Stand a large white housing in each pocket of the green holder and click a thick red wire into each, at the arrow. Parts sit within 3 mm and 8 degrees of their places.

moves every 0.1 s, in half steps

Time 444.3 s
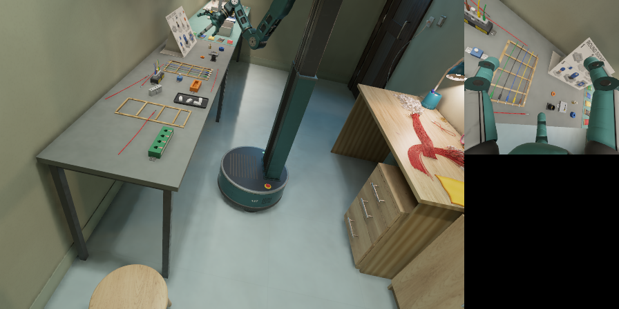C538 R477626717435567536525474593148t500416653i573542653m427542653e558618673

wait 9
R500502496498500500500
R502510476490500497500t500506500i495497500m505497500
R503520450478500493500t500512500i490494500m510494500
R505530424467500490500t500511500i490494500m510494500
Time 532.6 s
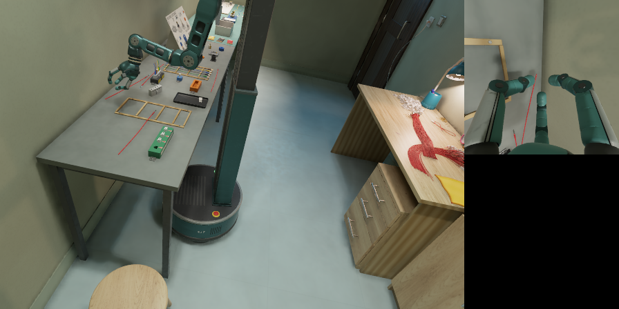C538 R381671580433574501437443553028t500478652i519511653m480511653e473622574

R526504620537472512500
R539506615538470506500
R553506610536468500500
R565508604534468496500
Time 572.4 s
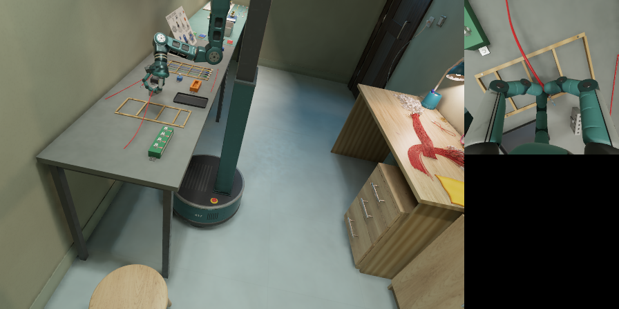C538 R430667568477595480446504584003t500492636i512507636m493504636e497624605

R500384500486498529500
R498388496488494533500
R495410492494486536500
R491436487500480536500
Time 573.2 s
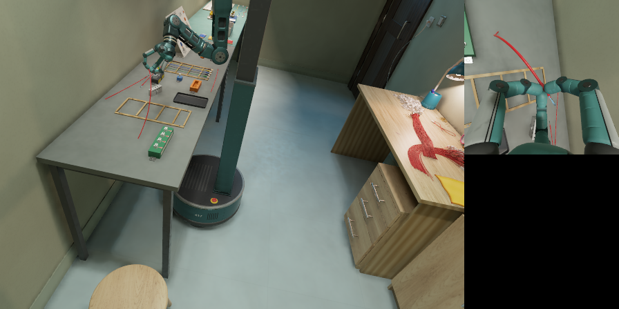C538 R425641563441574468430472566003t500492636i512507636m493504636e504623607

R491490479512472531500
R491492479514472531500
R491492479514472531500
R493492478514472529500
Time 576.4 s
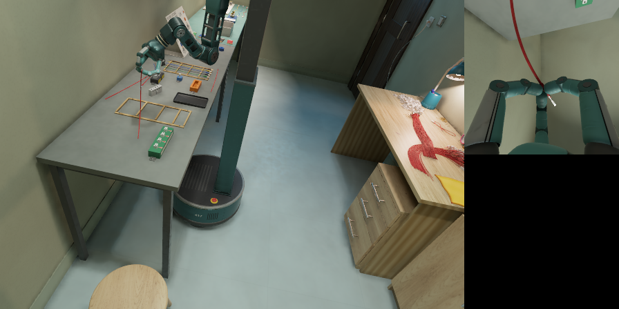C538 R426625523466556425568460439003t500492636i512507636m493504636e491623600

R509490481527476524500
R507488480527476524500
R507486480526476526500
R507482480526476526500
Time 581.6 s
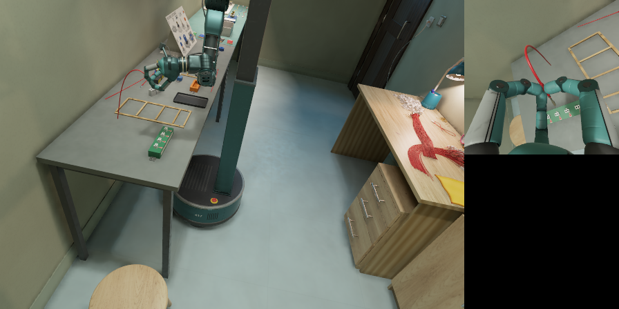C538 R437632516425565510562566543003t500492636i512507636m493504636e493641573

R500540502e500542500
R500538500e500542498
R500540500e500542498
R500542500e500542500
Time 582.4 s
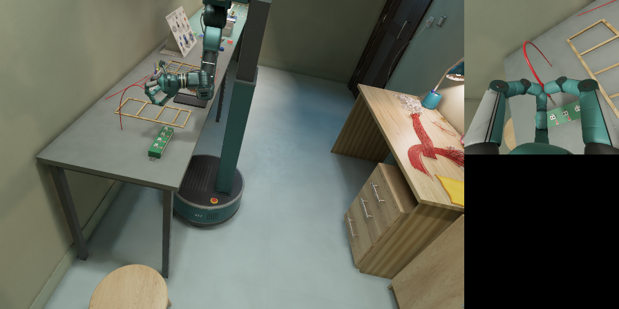C538 R437649516425565510562566543003t500492636i512507636m493504636e493659573

R500516500e500524496
hold
hold
R512516497501498508500
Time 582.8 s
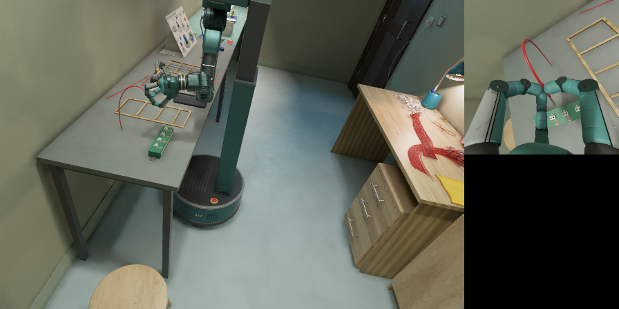C538 R437650516425565510562566543003t500492636i512507636m493504636e493662572

R526534494503498520500
R539552492504500530500
R545564491506500538500
R543570491507500543500
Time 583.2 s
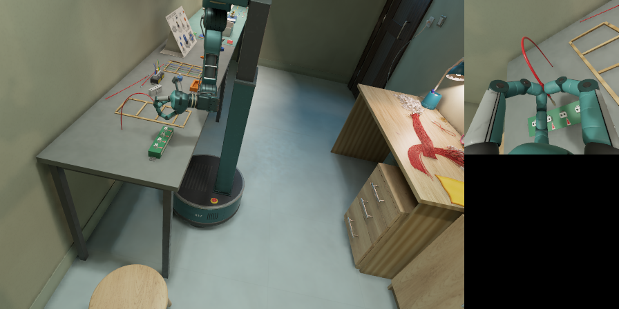C538 R444660514413547511547576546003t500492636i512507636m493504636e497665579

R539568490505500542500
R528566494505500540500
R518560497506500538500
R508548499504500530500
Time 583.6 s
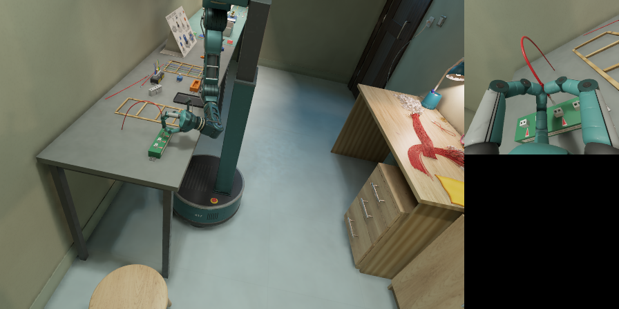C538 R451674513402514512518585550003t500492636i512507636m493504636e499664578

R504536498503500520500
R500524500
R500516502
R500508500
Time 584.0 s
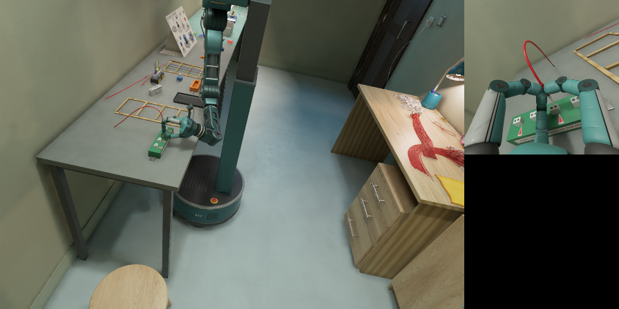C538 R451678513401508512513585550003t500492636i512507636m493504636e500663575

hold
R500500500500500500500
hold
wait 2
R498502500
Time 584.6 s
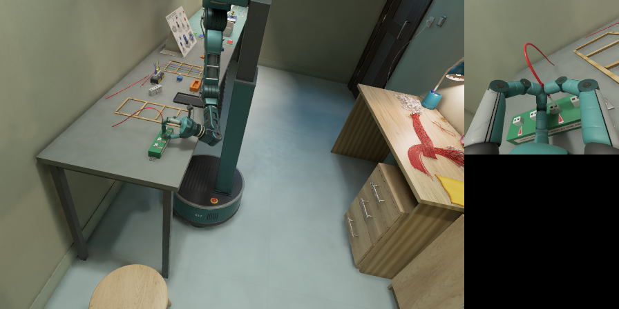C538 R451678513401508512513585550003t500492636i512507636m493504636e500663574

R498504500500500502500
R498504498
R498504498500500502500
hold
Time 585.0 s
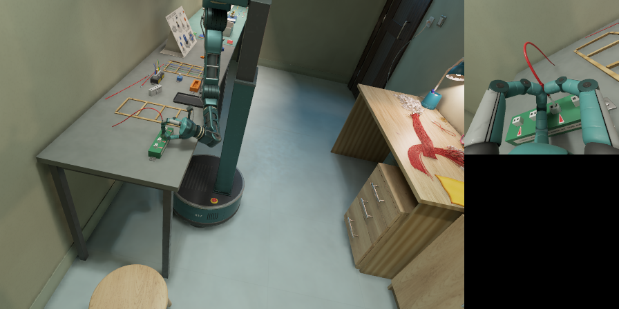C538 R450679512401507512512586550003t500492636i512507636m493504636e500662573

R498500500
hold
hold
hold
R502504500502500502500
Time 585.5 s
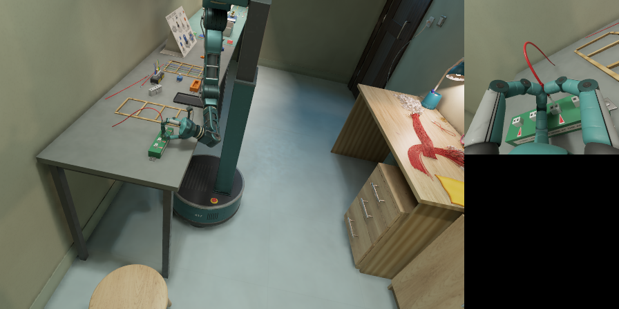C538 R450679512401507512512586550003t500492636i512507636m493504636e500662573

R502506500
R500508500
R500508500
R500508500
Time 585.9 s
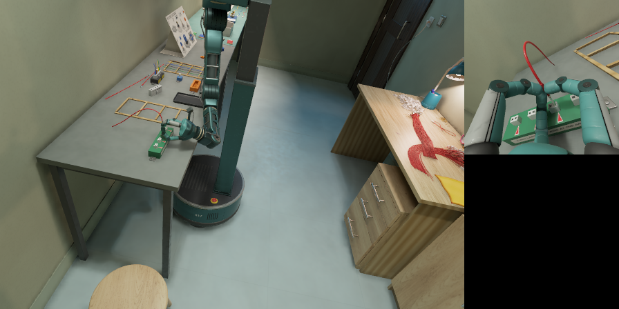C538 R450681512401505512511585551003t500492636i512507636m493504636e500662572

R500506500
R500506500
R500508500
hold
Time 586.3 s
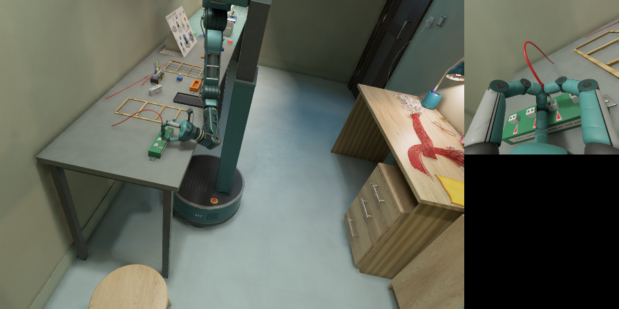C538 R450682512401505512511585551003t500492636i512507636m493504636e500661571

hold
R500502502500502500500
hold
hold
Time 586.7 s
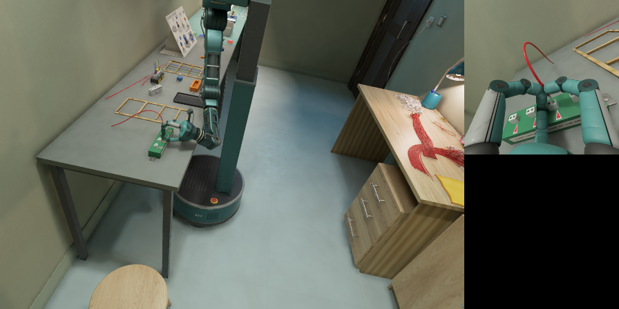C538 R450682512401506513511586550003t500492636i512507636m493504636e500661570

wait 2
Ri494496496
Rt500499498i497498497m502499497
Rt500492500i502501499m494503499
Rt500487502i506504501m489506501
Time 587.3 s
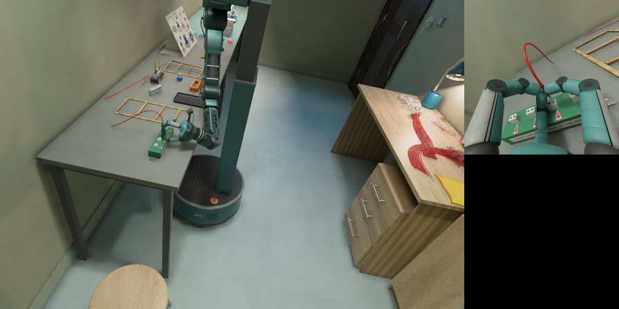C538 R451682512401506513512586550008t500488636i512507635m492505635e500661570

R498502500t500489501i507504501m488507501
Rm488507502
Rm488507502
Rm489507503
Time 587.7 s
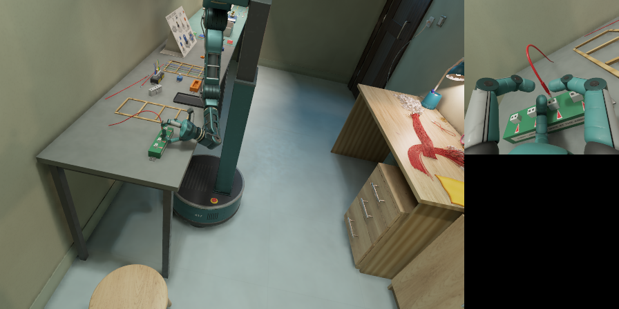C538 R451682512401506513512586550023t500479636i519511636m486508634e500661570

R496508502502500498500m489507503
R494506502501500490500m489506504
R492504503499502478500m489506504
R492500503498502464500m490506504
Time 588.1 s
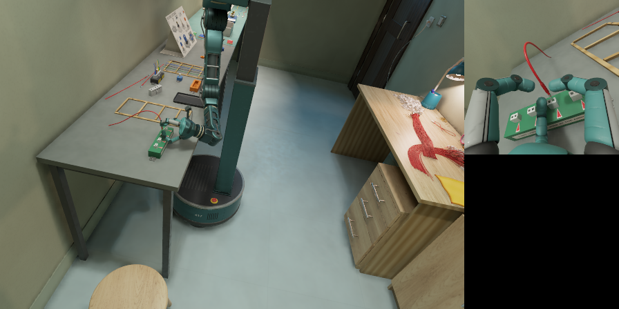C538 R450682513403519513523585548028t500479636i519511636m479512636e500662574

R494496504495502456500m492504504
R496494504493502451500m496502502
R496494504493500449500m505497499
R498496504493500449500m507496498
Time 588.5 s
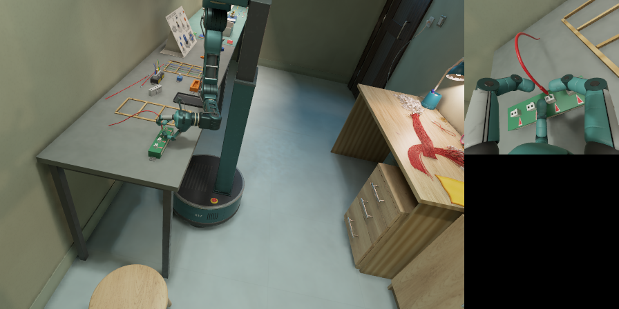C538 R450682513417554512553572544030t500479636i519511636m476514638e498665579

R498496502493500449500m507496498
R498498500493500449500
R498500500493500449500
R498500502493500449500
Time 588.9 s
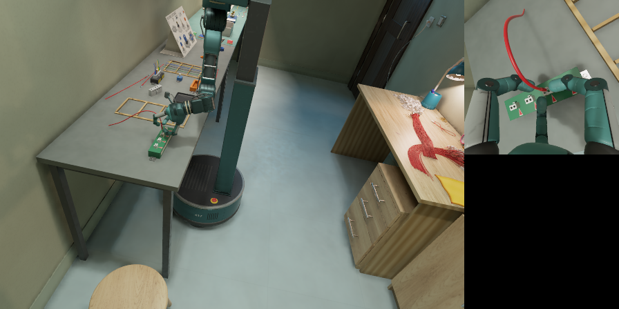C538 R450683513443582508577549541027t500479636i519511636m481511637e495665579

R500500502493502447500
R500502502493502447500
R500502502493500449500
R500500500495500460500
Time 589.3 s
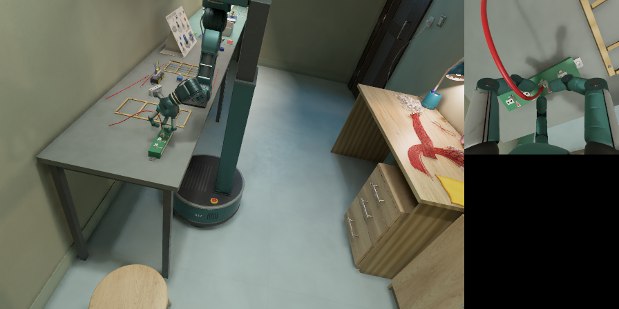C538 R451683514478597504590519538026t500479636i519511636m481511637e490663575

R500500500496500472500
R500500500497500484500
hold
hold
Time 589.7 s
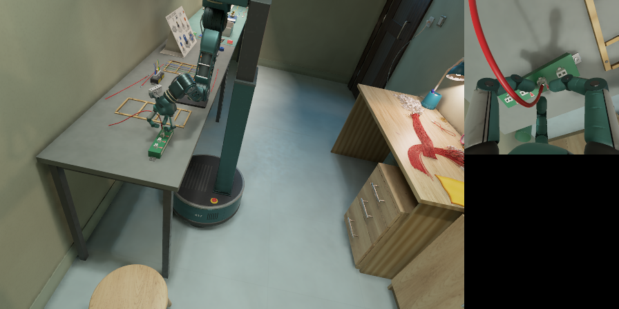C538 R451683514488599502592510538026t500479636i519511636m481511637e487662574

R500502500500500498500
R498504500498500494500t500501500i498499500m503498500
Rt500504500i496498500m505497500
hold
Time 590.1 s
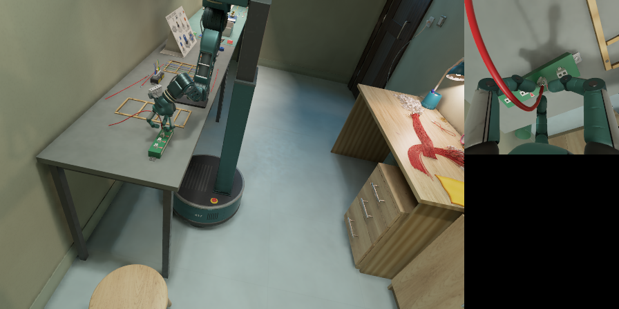C538 R451684513491600501592508538021t500481636i517510636m484509637e486662574

Rt500504500i496498500m505497500
Rt500504500i496498500m505497500
Rt500504500i496498500
Rt500504500i496498500m505497499
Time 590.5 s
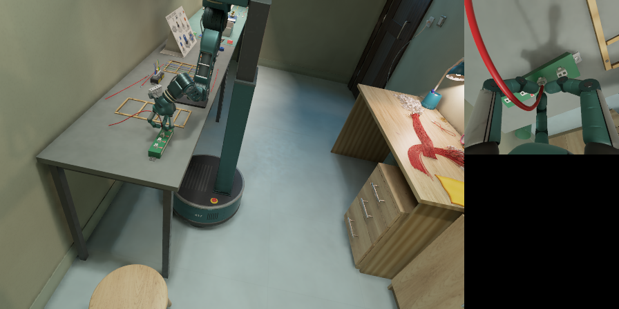C538 R451684513491600501592508538010t500486636i512507636m489506637e487662574

Rt500504500i496498500m505497499
Rt500504500i496498500m505497500
Rt500504500i496498500m504498500
Rt500503498i495497497m504498497
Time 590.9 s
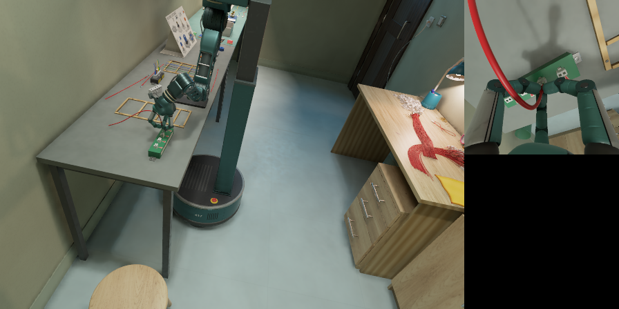C538 R451684514491600501592508538003t500489637i510506637m493504637e487662574

Rt500510491i486492487m513492487
Rt500516485i479488477m521488476
R500500502t500517485i477487475m523487474
Rt500518485i476486475
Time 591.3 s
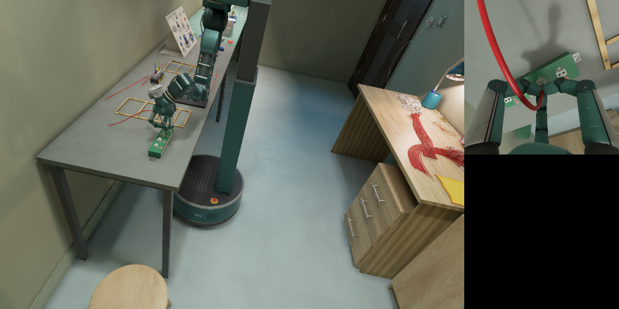C538 R451684514491600502592508538001t500491635i509505636m494504636e487662574

hold
R498500500
R500502500502500506500
R502506498501500512500
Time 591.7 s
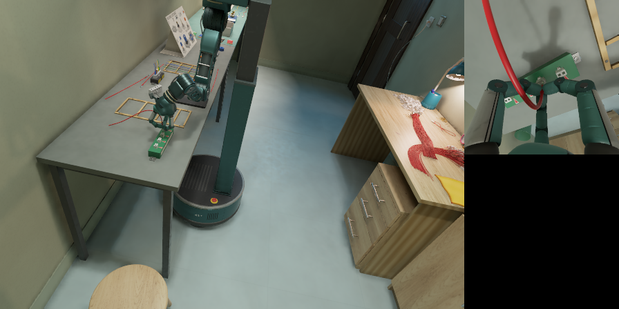C538 R451684514489599502592509538001t500491635i509505636m494504636e487663574

R504510498501500514500
R504512500501500514500
R502514500501500510500
R500514500500500506500
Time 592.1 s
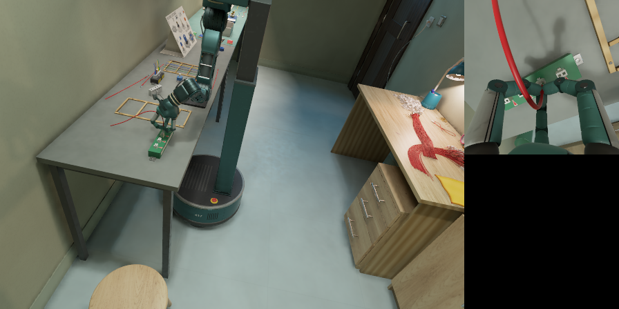C538 R452686514480598503591517538001t500491635i509505636m494504636e489663576

R498514500500500504500
R498516500
R498518500
R498518500
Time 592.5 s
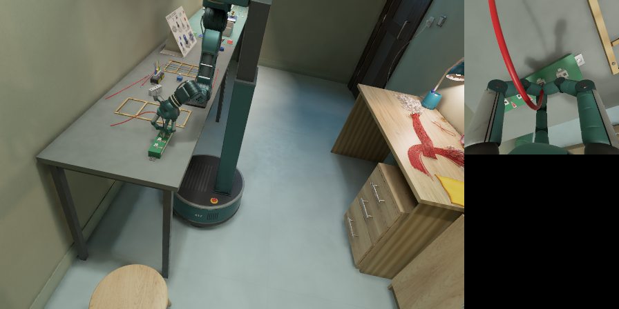C538 R452688514479598503590519538001t500491635i509505636m494504636e490664577

R498518500
R498516500
R498512502
R496510502
